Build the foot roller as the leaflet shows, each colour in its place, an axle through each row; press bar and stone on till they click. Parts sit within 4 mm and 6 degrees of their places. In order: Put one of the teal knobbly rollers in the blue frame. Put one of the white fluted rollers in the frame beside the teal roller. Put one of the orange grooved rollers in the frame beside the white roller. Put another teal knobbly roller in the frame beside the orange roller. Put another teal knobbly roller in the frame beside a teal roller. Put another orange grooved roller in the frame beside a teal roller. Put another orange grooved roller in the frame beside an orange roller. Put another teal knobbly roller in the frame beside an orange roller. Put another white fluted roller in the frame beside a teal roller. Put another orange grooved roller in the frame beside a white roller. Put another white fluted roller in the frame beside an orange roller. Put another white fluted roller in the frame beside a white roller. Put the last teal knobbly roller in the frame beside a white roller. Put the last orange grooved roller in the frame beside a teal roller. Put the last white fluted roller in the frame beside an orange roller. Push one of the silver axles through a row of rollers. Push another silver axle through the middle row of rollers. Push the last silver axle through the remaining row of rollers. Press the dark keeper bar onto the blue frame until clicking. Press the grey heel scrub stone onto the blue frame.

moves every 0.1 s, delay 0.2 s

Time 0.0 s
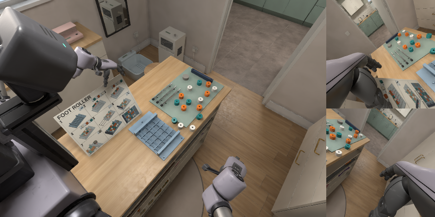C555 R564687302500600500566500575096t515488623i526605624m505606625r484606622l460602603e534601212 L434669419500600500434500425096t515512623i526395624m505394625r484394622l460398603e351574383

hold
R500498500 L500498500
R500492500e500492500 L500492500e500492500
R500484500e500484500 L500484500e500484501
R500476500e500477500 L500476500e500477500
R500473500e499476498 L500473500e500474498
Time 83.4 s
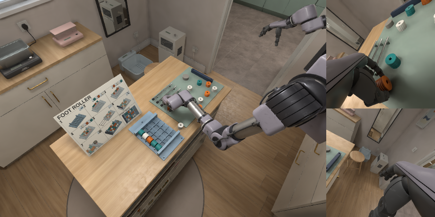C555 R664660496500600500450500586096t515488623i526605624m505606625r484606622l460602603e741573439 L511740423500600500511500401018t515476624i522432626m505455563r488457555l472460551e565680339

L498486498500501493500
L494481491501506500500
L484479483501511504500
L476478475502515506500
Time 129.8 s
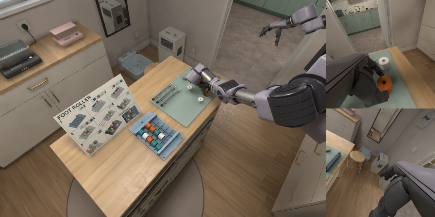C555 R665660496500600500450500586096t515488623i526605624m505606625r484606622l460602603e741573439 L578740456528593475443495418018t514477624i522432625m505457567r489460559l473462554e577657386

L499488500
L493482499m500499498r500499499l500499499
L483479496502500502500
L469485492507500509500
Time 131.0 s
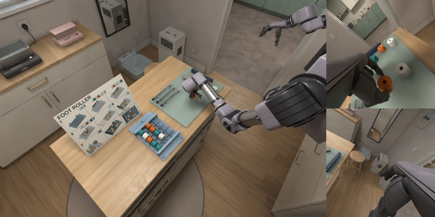C555 R665660496500600500450500586096t515488623i526605624m505606625r484606622l460602603e741573439 L547731436481597517445504417019t515477624i522432625m505455563r488457556l472460551e589682347

L483502460512500513500
L486504468507500508500
L489506476
L493510487
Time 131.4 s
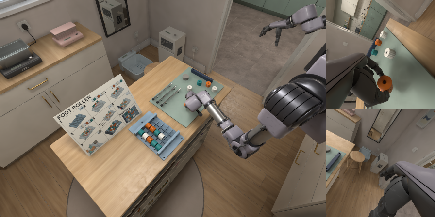C555 R665660496500600500450500586096t515488623i526605624m505606625r484606622l460602603e741573439 L540731421463587532444507418019t515477624i522432625m505455563r488457556l472460551e591685323

L497514494
L503514496
L506510495
L507508494496500496500
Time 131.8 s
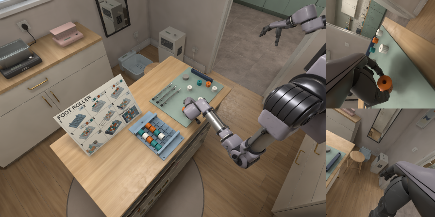C555 R665660496500600500450500586096t515488623i526605624m505606625r484606622l460602603e741573439 L537736416463587533444507418019t515477624i522432625m505455563r488457556l472460551e589685319

L506507495492500491500
L501505499486500485500
L498502502483500481500
L496502503480500478500
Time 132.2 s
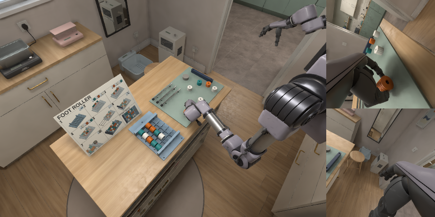C555 R664660496500600500450500586096t515488623i526605624m505606625r484606622l460602603e741573439 L540739414470591527444506417018t514477624i522432625m505455563r488457556l472460551e587685322

L497503503480500478500
L497503503480500478500
L497502502482500480500
L498495501487500486500
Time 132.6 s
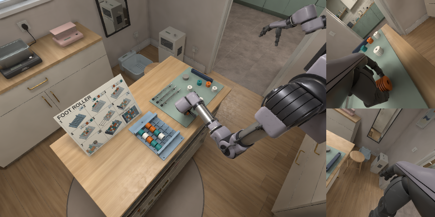C555 R664660496500600500450500586096t515488623i526605624m505606625r484606622l460602603e741573439 L540739415498600501445500416019t515477624i522432625m505455563r488457556l472460551e573683335

L499488498495500495500
L494483489500500500500t501491499i499508498
L486481479503500503500t501495500i500505499
L479480470504500504500t501496499i500504499m500501502r500501502l500500501
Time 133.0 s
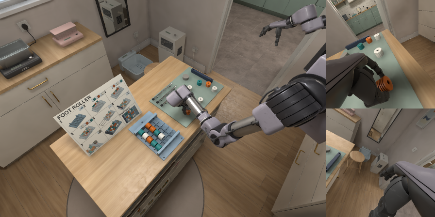C555 R665660496500600500450500586096t515488623i526605624m505606625r484606622l460602603e741573439 L539736414514598487445497417019t515477624i522432625m505455563r488457556l472460551e567681339

L476482465504500504500t501494499i499505499
L472484459505500505500t501492498i499506498
L468486454505500506500i499508498m500500499r500499499
L468492452505500506500t501490498i499509498l500500499
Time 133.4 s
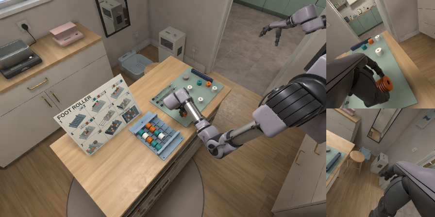C555 R665659496500600500450500586096t515488623i526605624m505606625r484606622l460602603e741573439 L530728402507599493445498417019t515477624i522432625m505456564r488458557l472460552e558680320

L468498453506500505500i499510497
L471503456505500505500i499509498
L473505460505500505500t502490498i499510497
L477506466504500504500t502491498i499508498m500499499
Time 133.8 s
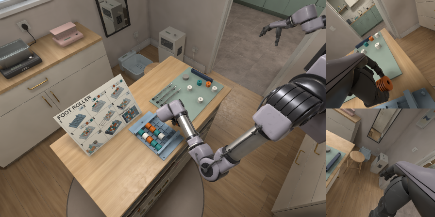C555 R664660496500600500450500586096t515488623i526605624m505606625r484606622l460602603e742573439 L517726382499600501445500416018t514477624i522432625m505456563r488457556l472460551e545667294

L478506467504500504500t502493499i499507499
L482506473503500503500t502494499i500506499
L485505479502500503500t502496500i500504499m500501502r500501501l500500501
L491503488t501496500m500501503r500501502l500501502
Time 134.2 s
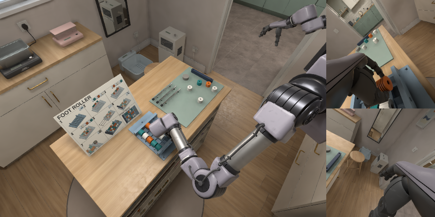C555 R664660496500600500450500586096t515488623i526605624m505606625r484606622l460602603e741573439 L507728368493600506445501417019t515477624i522432626m505455562r488457556l472460551e537654282

L496501495501500501500m500501503
Lm500500502r500501502
hold
L501501500
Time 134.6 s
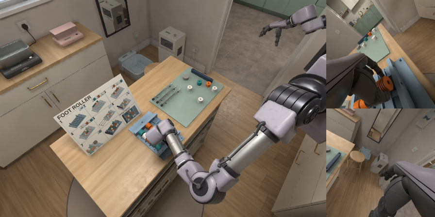C555 R665660496500600500450500586096t515488623i526605624m505606625r484606622l460602603e741573439 L504729364490599508445502417019t515478625i522432625m505456566r488458559l472461553e535651280

L501505499501500502500
L501509499503501503500
L502510498
L502509498
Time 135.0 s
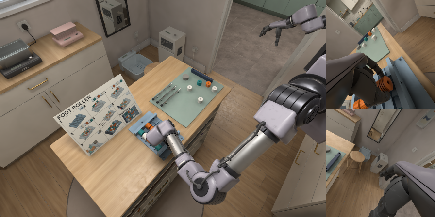C555 R665660496500600500450500586096t515488623i526605624m505606625r484606622l460602603e741573439 L504731364488599510445502417019t515478625i522432625m505456566r488459559l472461553e536652279

L502510498500500501500
L501512499
L500512500
L499511500
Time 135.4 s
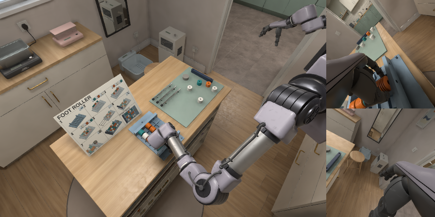C555 R665660496500600500450500586096t515488623i526605624m505606625r484606622l460602603e741573439 L505735363487599511444502417019t515478625i522432625m505456566r488459559l472461553e539655280

L499507501
hold
L500500500
hold
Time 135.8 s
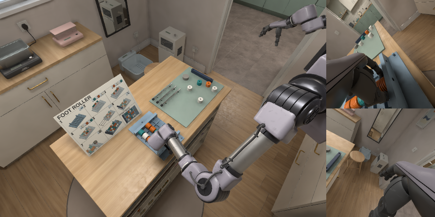C555 R664660496500600500450500586096t515488623i526605624m505606625r484606622l460602603e741573439 L504738363487599511444502417019t515478625i522432625m505456566r488459559l472461553e541658282

Lt500496499i500502500m500500501l500500501
Lt500499500i500501500m500500501
Lt500501500i500499500m500500499l500500499
Lm500500499l500500499
Lt500501500i500499500
Lt500501500i500499500
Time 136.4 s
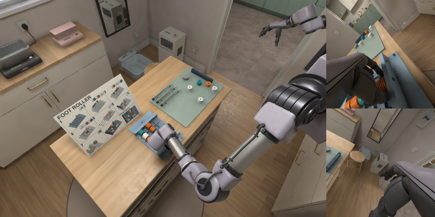C555 R665660496500600500450500586096t515488623i526605624m505606625r484606622l460602603e741573439 L505738363487599511444502417021t515479625i522431625m505456566r488459559l472461553e541658282

Lt500503500i500497500
Lt500504500i500495500m500500503r500501502l500501502
Li500495500m500501505r500501504l500501504
Lm500500506r500501505l500501505
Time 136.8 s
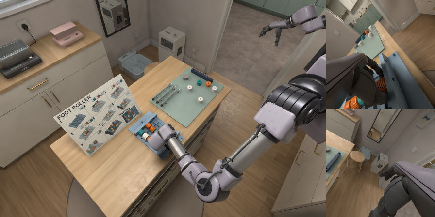C555 R665660496500600500450500586096t515488623i526605624m505606625r484606622l460602603e741573439 L505738363487599511444502417024t515481625i523429625m505456566r488459559l473461553e541658282

Lm500500505r500500504l500501504
Lm500500503r500500503
Ll500500502
Lm500500501
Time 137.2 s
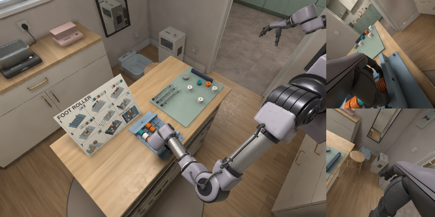C555 R665660496500600500450500586096t515488623i526605624m505606625r484606622l460602603e741573439 L505738363487599511444502417028t515483625i523425625m505456573r489460565l473462558e541658282

hold
hold
L503488503t500503500i500496500
L506477508500500499500
L512476520498500497500
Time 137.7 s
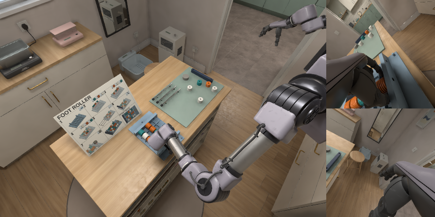C555 R665660496500600500450500586096t515488623i526605624m505606625r484606622l460602603e741573439 L505737364487599511444502417029t515484625i523424625m505456574r489460566l473462560e540657281

L520484533496500495500
L529491545495500493500
L531495548494500493500
L533497552493500492500
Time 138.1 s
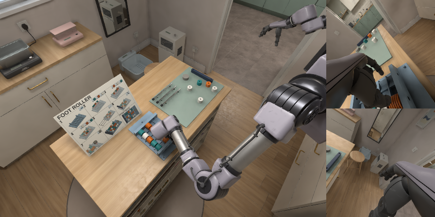C555 R664660496500600500450500586096t515488623i526605624m505606625r484606622l460602603e741573439 L514729378495600505444501417033t515486625i523421625m505456574r489460566l473462560e543664288

L534499554493500492500
L532500552493500493500
L534500553493500493500
L534499554493500492500
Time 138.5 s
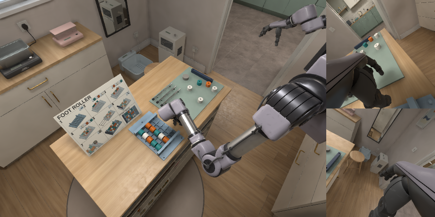C555 R664660496500600500450500586096t515488623i526605624m505606625r484606622l460602603e741573439 L526729396504600497444500417033t515486625i523421625m505456574r489460566l473462560e557679315

L534499552493500492500
L532499551493500493500
L533499551493500493500
L530499548494500493500
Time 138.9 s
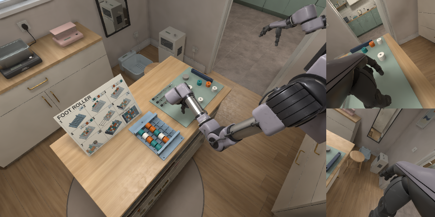C555 R665660496500600500450500586096t515488623i526605624m505606625r484606622l460602603e741573439 L541728418516598487444498417033t515486625i523421625m505456574r489460566l473462560e567680343

L528500544494500494500
L525500539495500495500
L522500534496500496500
L518500529497500497500
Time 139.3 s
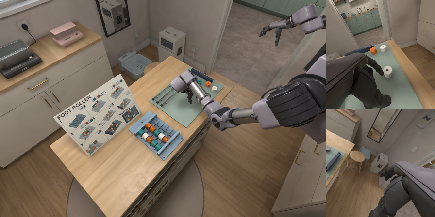C555 R665660496500600500450500586096t515488623i526605624m505606625r484606622l460602603e741573439 L553728436525594478444496417033t515486625i523421625m505456574r489460566l473462560e572673364

L515500524498500498500
L509499513
L503500504
hold
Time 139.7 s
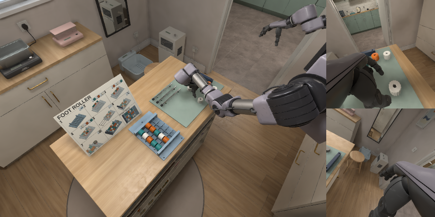C555 R665660496500600500450500586096t515488623i526605624m505606625r484606622l460602603e741573439 L559728446528593475443495418033t515486625i523421625m505456574r489460566l473462560e572667374

L500500500
L501501499
L506507495
L510514491
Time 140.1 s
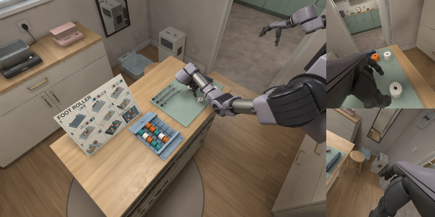C555 R665660496500600500450500586096t515488623i526605624m505606625r484606622l460602603e741573439 L560728446528593475443495418033t515486625i523421625m505456574r489460566l473462560e573667374

L511519490
L508520492
L505519496500499500500
L502517498
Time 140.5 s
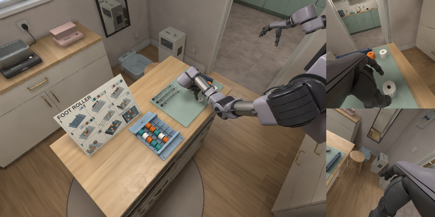C555 R665660496500600500450500586096t515488623i526605624m505606625r484606622l460602603e741573439 L563735442528593475443495418033t515486625i523421625m505456574r489460566l473462560e576669371

L500510499
hold
L500500500
hold
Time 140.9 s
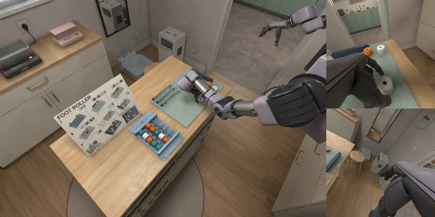C555 R665660496500600500450500586096t515488623i526605624m505606625r484606622l460602603e741573439 L564740442528593475444495417033t515486625i523421625m505456574r489460566l473462560e575669371

Lt500497500i500502500
Lt500494500i499505500
Lt500491500i499508500
Lt500490500i499510500
Lt500496500i499504500
Lt500496500i499504500
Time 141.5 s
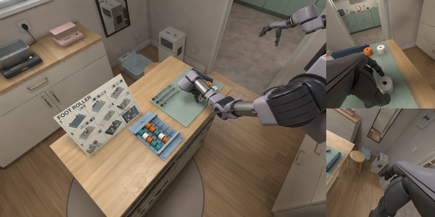C555 R665660496500600500450500586096t515488623i526605624m505606625r484606622l460602603e741573439 L564740442528593475444495417023t515480625i523427625m505456574r489460566l473462560e575669371

Lt501497499
Lt501493498i499507498m500500498r500500498l500500498
Lt501489497i499511497m500500497r500500497
Lm500500497l500500497
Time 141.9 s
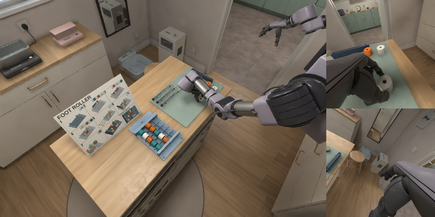C555 R665660496500600500450500586096t515488623i526605624m505606625r484606622l460602603e741573439 L564740442528593475444495417018t515476624i522430626m505456574r489460565l473462559e575669371

Lt501488498i499511498m500500497r500500497
Lt502489498m500500497r500500497l500500498
Li499511497m500500497l500500498
Lm500500497r500500497l500500498
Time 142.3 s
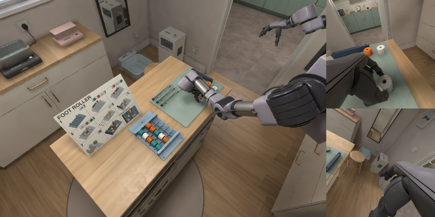C555 R665660496500600500450500586096t515488623i526605624m505606625r484606622l460602603e741573439 L564740442528593475444495417017t514475624i522431626m505456569r489460561l473462556e575669371

hold
L500499500m500500497r500499497l500499498
L500494500
L498489500501500501500m500500497l500499498
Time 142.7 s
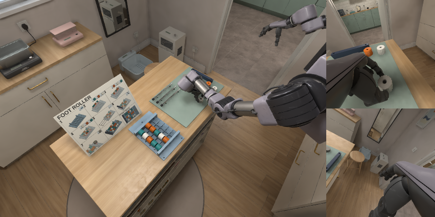C555 R665660496500600500450500586096t515488623i526605624m505606625r484606622l460602603e741573439 L564739442528593475444495417017t514476624i522431625m505456566r488460558l473462554e575669371

L486487495505500505500m500499498r500499499l500499498
L472488489509500510500
L459489484513500515500
L453490483515500517500
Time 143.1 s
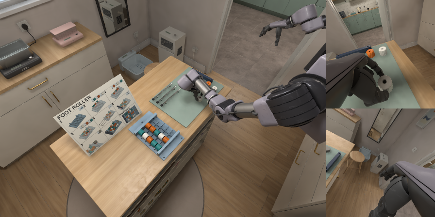C555 R665660496500600500450500586096t515488623i526605624m505606625r484606622l460602603e741573439 L558735440521596482445496417017t514476624i522431625m505455563r488458556l472461551e576673365

L446493480517500519500
L443496478518500520500
L446499479518500520500
L449501481517500519500
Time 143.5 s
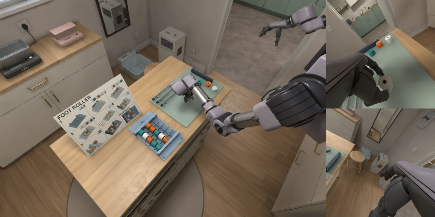C555 R664660496500600500450500586096t515488623i526605624m505606625r484606622l460602603e741573439 L536732433495600505445501416017t514476624i522431625m505455563r488458556l472460551e572679350

L454503483515500516500
L460504485513500514500
L465504487511500513500
L472504490509500511500
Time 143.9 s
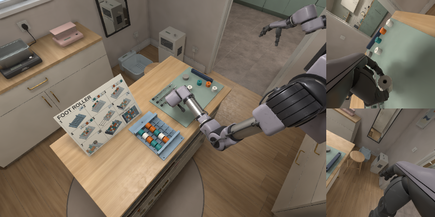C555 R664660496500600500450500586096t515488623i526605624m505606625r484606622l460602603e741573439 L516732426472592526444506417017t514476624i522431625m505455563r488458556l472460551e565681334

L484508495505500506500
L495513497502500502500
L503513497
L507511494
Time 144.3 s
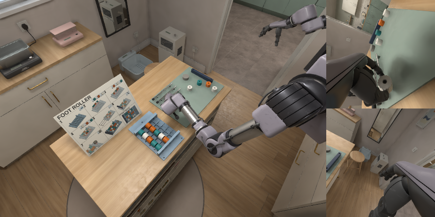C555 R665660496500600500450500586096t515488623i526605624m505606625r484606622l460602603e741573439 L508735424463587533443507418017t514476624i522431625m505455563r488458556l472460551e562681330

L508508494496500496500
L506508495491500491500
L501506499487500486500t505489498r500499499l500499500
L498502502484500482500
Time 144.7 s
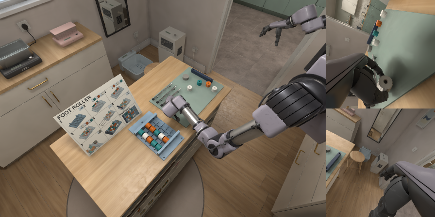C555 R665660496500600500450500586096t515488623i526605624m505606625r484606622l460602603e741573439 L510739422468590529444506418017t513476624i522432625m505455563r488458556l472460551e562681330

L498503502482500480500
L498503502481500479500
L498504502481500479500
L498503502483500481500
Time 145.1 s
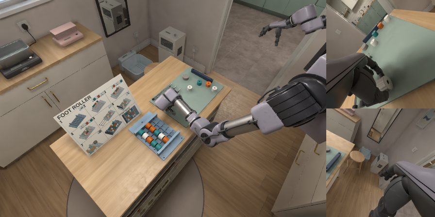C555 R664660496500600500450500586096t515488623i526605624m505606625r484606622l460602603e741573439 L510739422496600504445501417018t514476624i522432625m505455563r488457555l472460551e552674344

L500495501489500488500
L500486498
L496481492500500501500t501489498i499510498
L488477486503500504500t501493499i499506499
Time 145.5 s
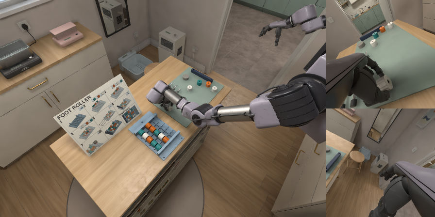C555 R665660496500600500450500586096t515488623i526605624m505606625r484606622l460602603e741573439 L510737422510599491444498417018t516476624i522431625m505455563r488457555l472460551e546666356

L482476480505500506500t501494499i500505499m500500501r500500502l500501501
L478478474506500506500i499507499r500501502
L475485471506500506500t501492498i499508498
L473494470506500506500t501491498i499510498
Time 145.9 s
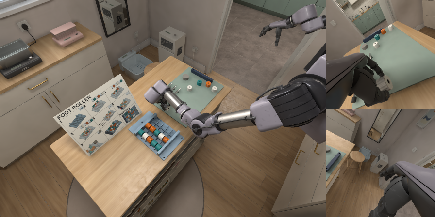C555 R665660496500600500450500586096t515488623i526605624m505606625r484606622l460602603e741573439 L503728414503600497445499417019t516476624i522430626m505455564r488457557l472460552e544670343

L476502473505500505500t501490498i499511497m500500499r500499499l500499499
L478506476505500505500t501493499i499507498
L481508479504500505500t501495499i499505499m500500501r500500501l500500501
L485508482504500504500m500501502
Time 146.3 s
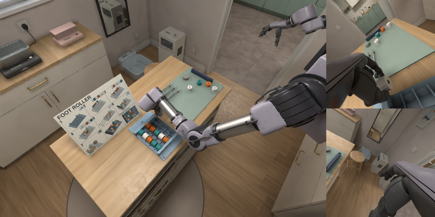C555 R665660496500600500450500586096t515488623i526605624m505606625r484606622l460602603e741573439 L493727403495600505444501417018t515476624i522431625m505455563r488457556l472460551e538669330

L492506490m500501503r500501502l500501502
hold
hold
hold
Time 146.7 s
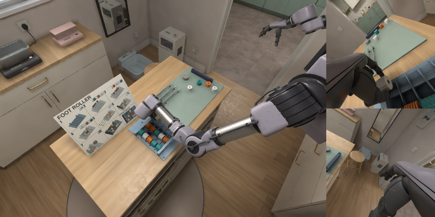C555 R665660496500600500450500586096t515488623i526605624m505606625r484606622l460602603e741573439 L489729399491599508444502417018t515476624i522430626m505456566r488458559l472461553e537668325

L498505499499500499500
L497509499498501498500
L497510501498501498500
L497508503r500500501
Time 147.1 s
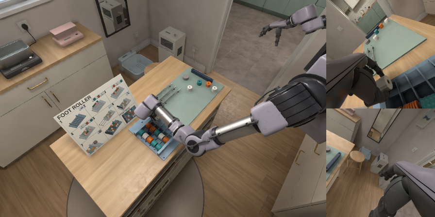C555 R665660496500600500450500586096t515488623i526605624m505606625r484606622l460602603e741573439 L488731398493599507444502417018t515476624i522430626m505456566r488458559l472461553e536667327

L498510502
L499511500
L500512500
L500511500
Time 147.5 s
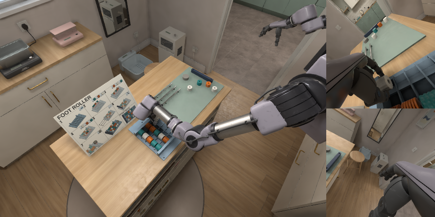C555 R665660496500600500450500586096t515488623i526605624m505606625r484606622l460602603e741573439 L487736399494600506444501417018t516476624i522430626m505456566r488458559l472461553e536667332

L501507500
hold
hold
hold
